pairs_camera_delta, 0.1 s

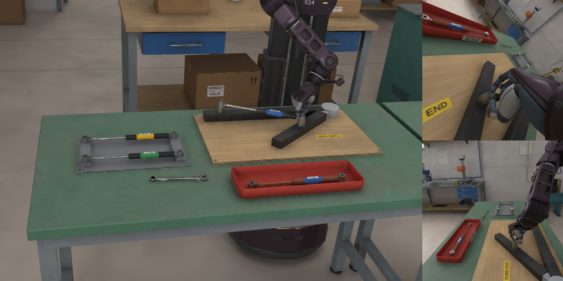R 311 -85 1808, -6 88 48, -78 25 -57, 5, tips 9 26 90, 17 49 93, 5 37 53, -8 34 48, -18 34 43. Base. Camera 843, 6 -87 -48

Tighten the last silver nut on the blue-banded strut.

position x=-1 y=+0 z=+1 rotation rx=+0.1 ry=+0.0 rz=+0.0 grip=+11 thumb thumb_x=+2 thumb_y=-8 thumb_z=+0 index index_x=-1 index_y=+10 index_z=-1 middle middle_x=+0 middle_y=+0 middle_z=+4 ring ring_x=+0 ring_y=+0 ring_z=+3 little little_x=+0 little_y=+0 little_z=+2 | base forward=+0 left=+0 turn_left=+0.0
